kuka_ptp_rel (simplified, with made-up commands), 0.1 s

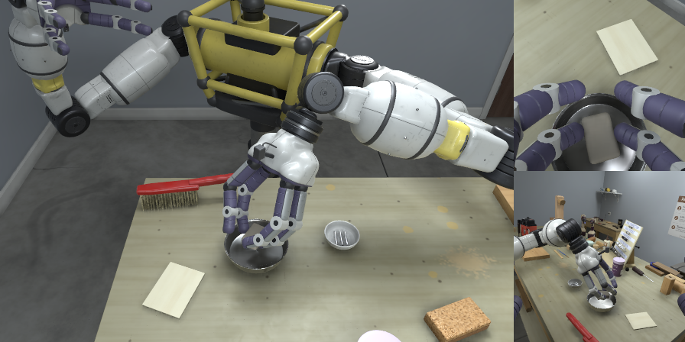R joints 64 22 -3 117 -79 81 -98, 556 -120 1344, 12 99 -7, 98 -11 13, 202, tips 29 -117 235, 29 116 235, -29 116 235, -29 -116 235. L joints 95 63 -69 126 -102 83 -42, 695 350 1020, 61 -16 -78, -26 -97 0, 34, tips 29 30 234, 29 -29 234, -29 -32 235, -29 32 235. Torso joints 468. Camera 1205 670 1706, -66 -38 -65, -50 87 0

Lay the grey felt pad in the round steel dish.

L: PTP_REL {A1 -0.58, A2 0.19, A3 -0.19, A4 0.36, A5 -0.60, A6 -0.43, A7 0.19}
L: GRIP(33.8)
L: SET_middle({middle_x 0.0, middle_y 1.2, middle_z -0.2})
